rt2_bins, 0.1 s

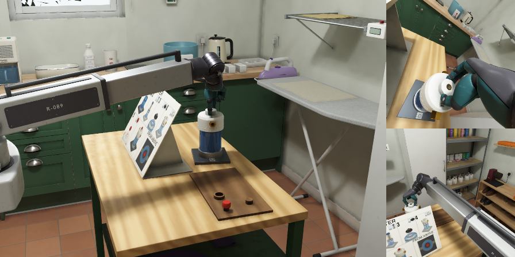R 852 158 203, 1 2 -100, 57 82 2, 35, tips 15 19 122, 23 69 123, 6 68 123, -8 29 64, -17 31 57. Base. Camera 112 -1201 690, 41 84 -34, 90 -44 0

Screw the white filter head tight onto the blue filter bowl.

0 128 128 128 128 128 92 200 128 127 128 129 129 129 128 128 128 128 128 128 128 128 128 128 128 128
